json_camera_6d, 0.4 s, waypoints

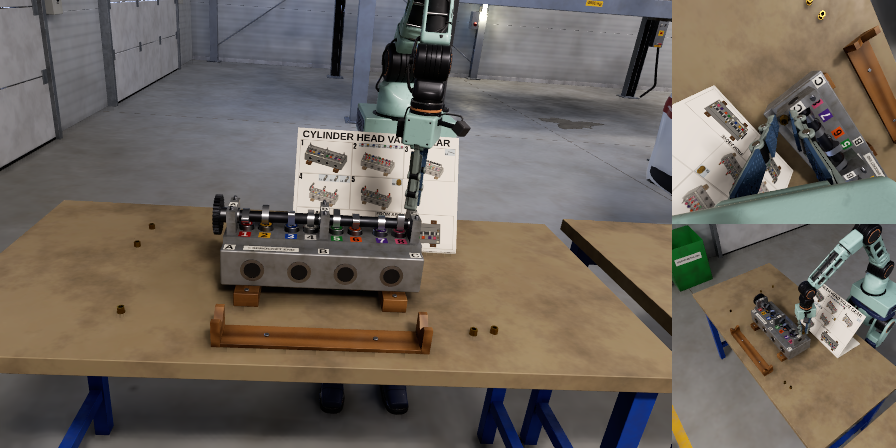R 165 -56 1140, -7 91 40, -35 35 -87, 22. Base. Camera 1387, 7 -92 -39
{"arm": {"position": [0.165, -0.056, 1.140], "rotation": [0.934, 0.203, -0.293, -0.349, 0.349, -0.870], "gripper": 0.022}, "base": [0.000, 0.000, 0.000]}

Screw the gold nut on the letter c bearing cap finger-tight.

{"arm": {"position": [0.165, -0.056, 1.139], "rotation": [0.849, -0.151, 0.507, 0.524, 0.373, -0.766], "gripper": 0.022}, "base": [0.000, 0.000, 0.000]}
